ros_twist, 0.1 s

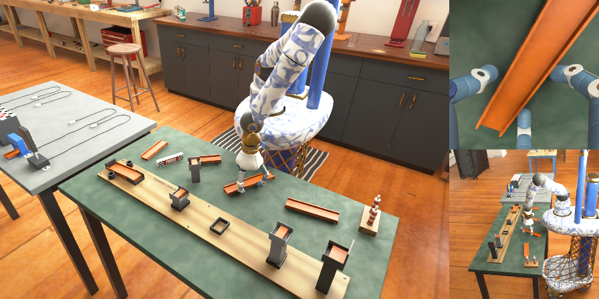R 347 101 819, 0 0 -100, 45 89 0, 65, tips 0 -41 147, 34 20 147, -35 20 147. Base. Camera 1011 475 1495, -67 -48 -57, -58 81 0

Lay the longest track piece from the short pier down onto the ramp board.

twist: {linear: {x: 0.000, y: 0.000, z: 0.000}, angular: {x: 0.00, y: 0.00, z: 0.00}}
gripper: {position: 0.057}
thumb: {thumb_x: 0.000, thumb_y: 0.045, thumb_z: 0.001}
index: {index_x: -0.042, index_y: -0.027, index_z: 0.000}
middle: {middle_x: 0.042, middle_y: -0.027, middle_z: 0.000}
cmd_vel: {linear: {x: 0.000, y: 0.000}, angular: {z: 0.00}}
